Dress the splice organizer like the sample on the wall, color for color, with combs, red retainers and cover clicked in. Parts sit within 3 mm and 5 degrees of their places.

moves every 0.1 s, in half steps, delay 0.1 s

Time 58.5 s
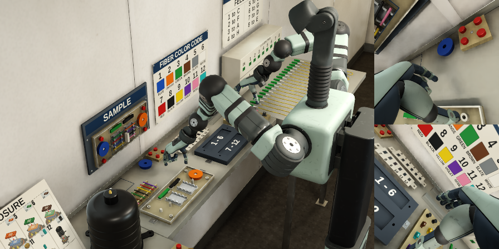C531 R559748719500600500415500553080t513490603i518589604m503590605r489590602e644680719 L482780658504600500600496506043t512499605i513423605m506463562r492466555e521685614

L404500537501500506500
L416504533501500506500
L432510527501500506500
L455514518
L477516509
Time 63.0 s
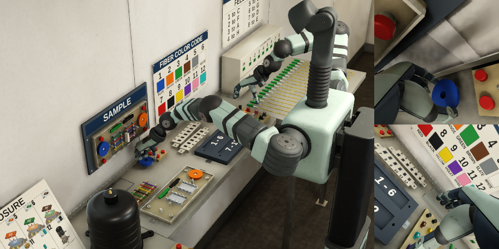C531 R559748719499600500415500553080t513490603i518589604m503590605r489590602e644680719 L458782664499600501600501506032t513493605i513434605m506463556r492466551e519698617

L523476407m500500498r500500498
L526488402500500500500
L528498403
L527500405m500499499r500499499
L527500405
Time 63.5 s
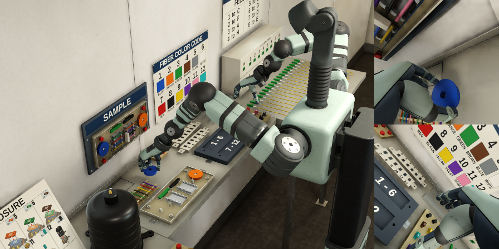C531 R559748719499600500415500553080t513490603i518589604m503590605r489590602e644680719 L464779639499600502600501506032t512493605i513435605m506463554r492466549e513680600

L528500403
L526500402e482476433
L525500401r500499499e483480431
L525500401
L527502405
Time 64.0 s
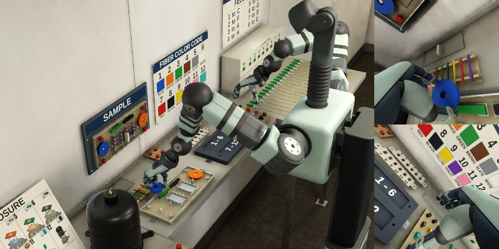C531 R559748719500600500415500553080t513490603i518589604m503590605r489590602e644680719 L471779613499600501600501506032t512493605i513435605m506462553r492464547e509673582

L522504419
L518508433
L513512456
L507514476
L503512488
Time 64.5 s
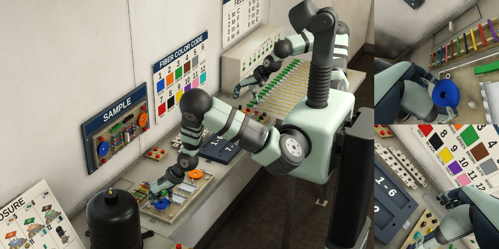C531 R559748719499600500415500553080t513490603i518589604m503590605r489590602e644680719 L475781598499600501600501506032t512493605i513435605m506462553r492464547e507672571

hold
L501502498
hold
hold
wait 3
L502500501
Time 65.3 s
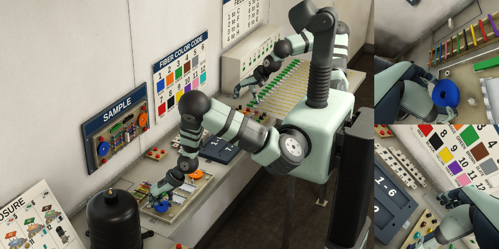C531 R559748719499600500415500553080t513490603i518589604m503590605r489590602e644680719 L475782598499600501600501506032t512493605i513435605m506462553r492464547e507673571

hold
hold
hold
L499500497502500501500
L498502496503500502500
L498506496
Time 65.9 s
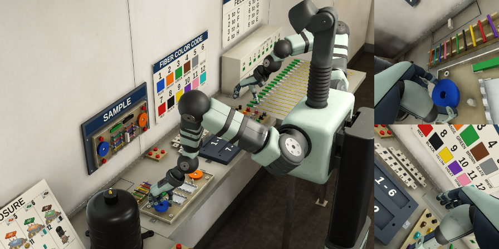C531 R559748719499600500415500553080t513490603i518589604m503590605r489590602e644680719 L475783598499600502600501506032t512493605i513435605m506462553r492464547e506674571

L499510497
L501510498
L503510499
L503508499
L500506500
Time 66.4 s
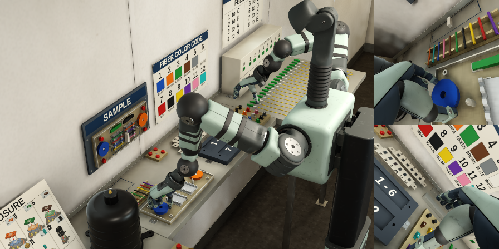C531 R559748719499600500415500553080t513490603i518589604m503590605r489590602e644680719 L475786598498600502600502506032t512493605i513435605m506462553r492464547e505676572

hold
hold
hold
Lt500494500i500506500
Lt500500501i500501500
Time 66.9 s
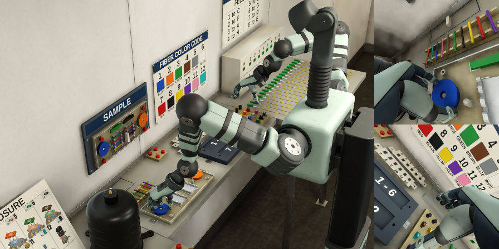C531 R559748719499600500415500553080t513490603i518589604m503590605r489590602e644680719 L474786598498600502600502506032t512493605i513435605m506462553r492464547e505676572

Lt500501500i500499500
hold
Lt500500499i500499500
Lt500501500i500499500
Lt500505500i500495500
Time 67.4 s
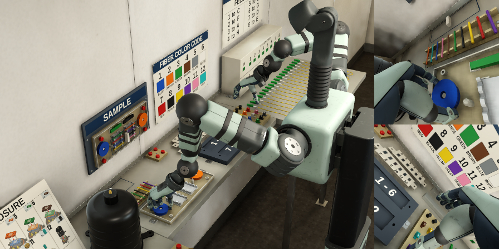C531 R559748719499600500415500553080t513490603i518589604m503590605r489590602e644680719 L474786598498600502600502506035t512495604i513432605m506462553r492464547e505676572

Lt500506500i500491500m500501504r500501504
Lt500504500i500492500m500502506r500502505
Lt500501500m500502506r500502506
L502496497t500498500i500499500m500500505r500501505
L502486497m500500504
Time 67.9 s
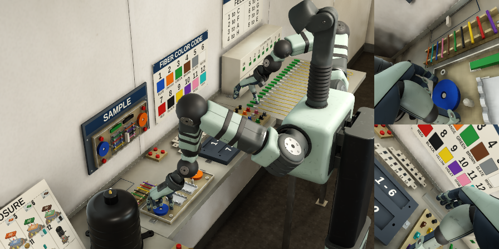C531 R559748719499600500415500553080t513490603i518589604m503590605r489590602e644680719 L474786598498600502600502506044t512500605i513424605m506464559r492466552e505676572

L494476498
L477466499r500500501
L469468499
L471478497
L478488497
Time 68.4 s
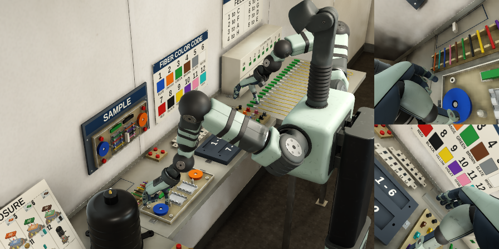C531 R559748719499600500415500553080t513490603i518589604m503590605r489590602e644680719 L470779598498600502600502506042t512498605i513424605m506464562r492466555e507671568

L488494499
L496496499
hold
hold
hold
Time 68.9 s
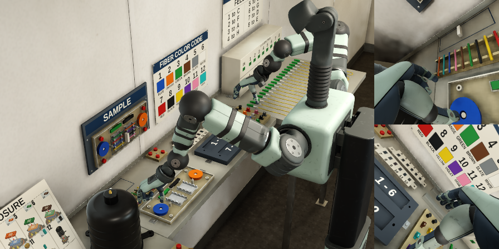C531 R559748719499600500415500553080t513490603i518589604m503590605r489590602e644680719 L467778598498600502600502506042t512498605i513423605m506464562r492466555e507671567

Li500499500
Lt500503500i500496500
Lt500507500i500492500
Lt500511499i500489499
Lt500510498i500491498
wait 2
Lt500501500
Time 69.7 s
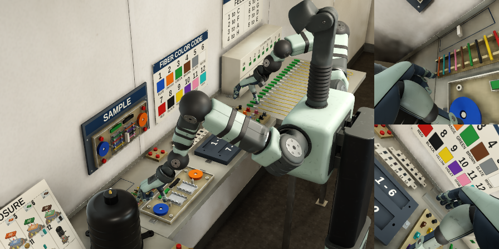C531 R559748719499600500415500553080t513490603i518589604m503590605r489590602e644680719 L467778598498600502600502506059t512510603i512413604m506464562r492466555e507671567

hold
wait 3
L498500499500498500500t500492501i500503501
L494500498501496498500t500489498i500507501
L489502498501492498500t500487492i500510496
L485502497501486498500t500488488i500511491
